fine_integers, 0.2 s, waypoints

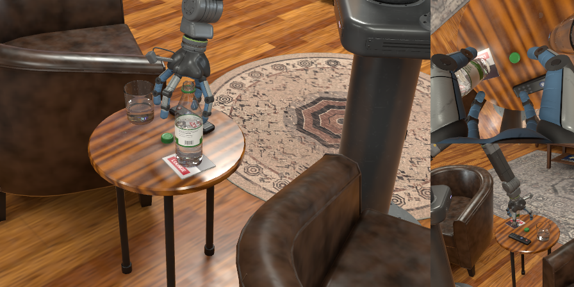R 513 181 602, 19 25 -95, -45 -84 -31, 116, tips 0 -66 146, 66 0 147, 0 66 147, -66 0 147. Camera 354 1509 1433, 4 -82 -57, -100 -7 2
51255,18057,60168,-27500,7014,-1748,11600,0,-6617,14647,6630,16,14677,-2,6583,14684,-6607,21,14669

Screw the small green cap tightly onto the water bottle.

53366,17560,58115,-29948,3917,-804,11648,0,-6623,14644,6639,25,14678,-65,6612,14642,-6627,68,14638
